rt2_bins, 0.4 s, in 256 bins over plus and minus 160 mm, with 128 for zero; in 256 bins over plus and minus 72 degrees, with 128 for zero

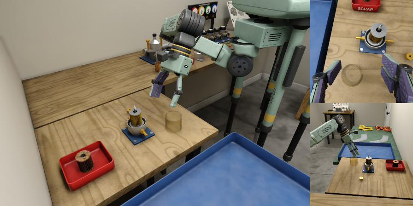R 659 234 129, 42 23 -88, 48 -88 0, 78. Base. Camera 789 769 463, -15 -83 -54, -98 21 -5

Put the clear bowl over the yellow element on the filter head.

0 103 132 109 128 129 132 90 128 128 128
